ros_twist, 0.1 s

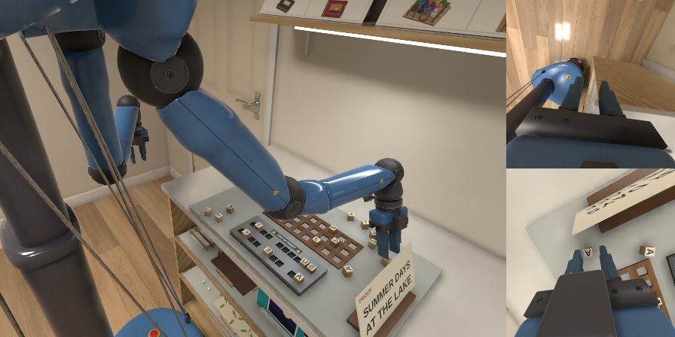R 582 -444 915, -10 -34 -94, -96 26 1, 34. L 250 459 919, 0 0 -100, 100 0 0, 34. Base. Camera -104 -613 1502, 59 63 -51, 75 -66 4

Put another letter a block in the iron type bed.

right_twist: {linear: {x: 0.006, y: -0.008, z: -0.010}, angular: {x: 0.00, y: 0.00, z: 0.00}}
right_gripper: {position: 0.034}
left_twist: {linear: {x: 0.000, y: 0.000, z: 0.000}, angular: {x: 0.00, y: 0.00, z: 0.00}}
left_gripper: {position: 0.034}
cmd_vel: {linear: {x: 0.000, y: 0.000}, angular: {z: 0.00}}
